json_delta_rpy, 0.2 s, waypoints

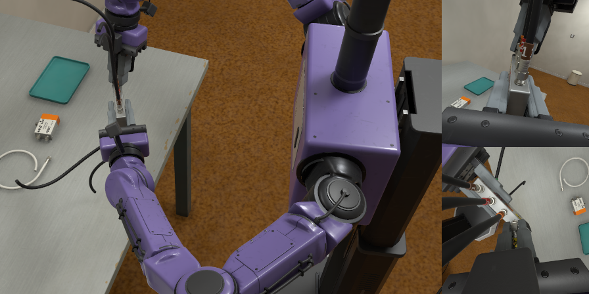R 515 -47 1153, 9 26 -96, 96 -29 1, 10. L 505 3 1109, 30 -95 0, -95 -30 0, 24. Camera 231 833 2049, 4 -63 -78, -99 -11 4

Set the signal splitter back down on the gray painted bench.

{"right": {"position": {"x": -4.6, "y": 1.4, "z": 1.3}, "rotation": {"roll": 0.6, "pitch": 0.0, "yaw": -22.3}, "grip": 0.00}, "left": {"position": {"x": 0.1, "y": 0.4, "z": 0.3}, "rotation": {"roll": 0.2, "pitch": 0.1, "yaw": 0.4}, "grip": 0.00}}
